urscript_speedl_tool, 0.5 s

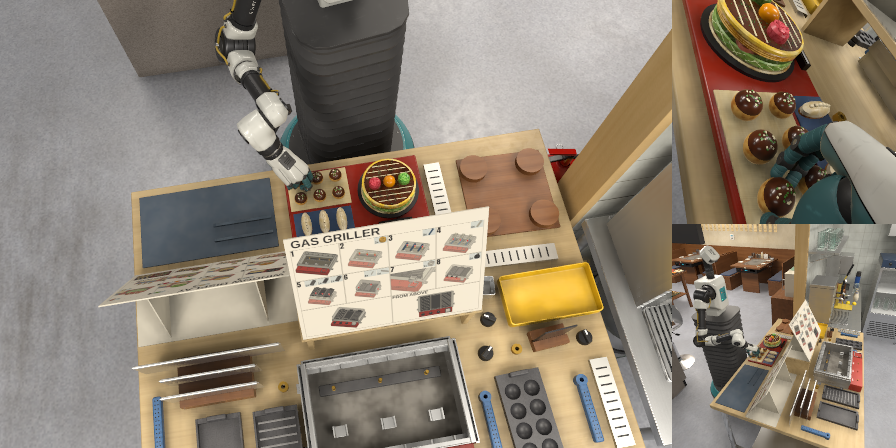R -137 1496 728, 0 100 0, 81 0 -59, 30, tips 16 23 124, 24 68 125, 6 68 125, -10 43 56, -22 42 51. Base. Camera 1538, -2 93 37, 100 2 0

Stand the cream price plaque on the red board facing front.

speedl(in_tool([0.001, -0.001, 0.000, 0.00, 0.00, 0.00]), a=5)
rq_move(144)
set_thumb([-0.002, -0.009, 0.000])
set_index([0.000, 0.015, 0.000])
set_middle([0.000, 0.017, 0.000])
set_ring([0.000, -0.005, 0.016])
set_little([0.000, -0.005, 0.011])
set_base([0.000, 0.000, 0.000])
